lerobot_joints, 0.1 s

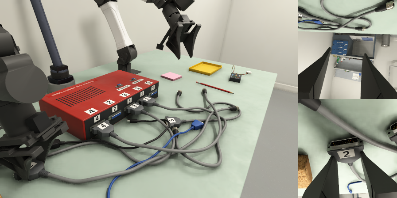R joints 3 -8 137 32 85 -15, 310 -282 15, 32 11 -94, -32 95 0, 40. L joints -10 -26 129 31 64 -24, 362 296 153, 71 -32 -63, 42 91 2, 57. Camera 665 -405 334, -49 75 -44, 83 56 5
{"right_j1.pos": 3.1, "right_j2.pos": -8.2, "right_j3.pos": 136.9, "right_j4.pos": 32.3, "right_j5.pos": 84.9, "right_j6.pos": -14.7, "right_grip.pos": 53, "left_j1.pos": -10.5, "left_j2.pos": -26.0, "left_j3.pos": 129.0, "left_j4.pos": 31.4, "left_j5.pos": 63.8, "left_j6.pos": -24.5, "left_grip.pos": 75}

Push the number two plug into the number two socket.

{"right_j1.pos": 3.5, "right_j2.pos": -7.2, "right_j3.pos": 135.6, "right_j4.pos": 33.5, "right_j5.pos": 85.2, "right_j6.pos": -14.4, "right_grip.pos": 40, "left_j1.pos": -10.5, "left_j2.pos": -26.0, "left_j3.pos": 129.0, "left_j4.pos": 31.4, "left_j5.pos": 63.8, "left_j6.pos": -24.5, "left_grip.pos": 75}
